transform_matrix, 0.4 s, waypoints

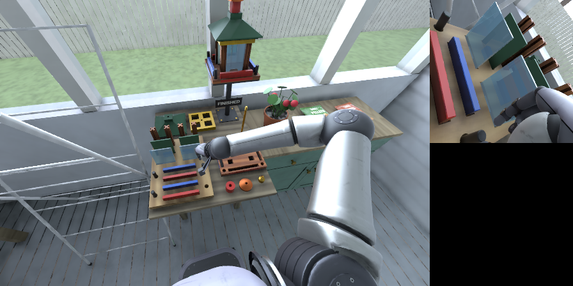R 479 -67 881, 0 0 -100, 90 43 0, 14, tips 13 21 104, 12 58 105, 5 36 62, -9 34 55. Base. Head -15 51. Camera 124 -22 1439, 61 -17 -78, -27 -96 0
matrix: -0.433 0.901 -0.002 0.479 0.901 0.433 -0.004 -0.067 -0.002 -0.004 -1.000 0.881; gripper: 0.014; thumb: 0.013 0.021 0.104; index: 0.012 0.058 0.105; middle: 0.005 0.036 0.062; ring: -0.009 0.034 0.055
base: 0.000 0.000 0.000
head: -0.269 0.890

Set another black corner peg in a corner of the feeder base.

matrix: -0.433 0.901 0.007 0.478 0.901 0.433 0.005 -0.068 0.001 0.008 -1.000 0.853; index: 0.013 0.058 0.105
